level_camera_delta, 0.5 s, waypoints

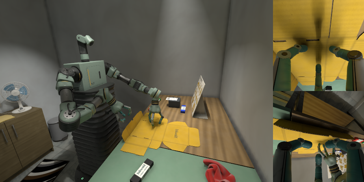R -106 439 839, 53 84 14, 39 -38 84, 38, tips 0 -27 133, 24 14 133, -23 14 132. L 105 540 906, -9 98 -19, 99 11 9, 68, tips 0 41 145, 37 -20 145, -37 -21 145. Base. Camera 561, -2 28 96, 100 7 0

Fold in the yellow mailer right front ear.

R469530453541526504499t500500500i500500500m500500500 L498517506499501500523t500506501i528493500m499500500 B500500500
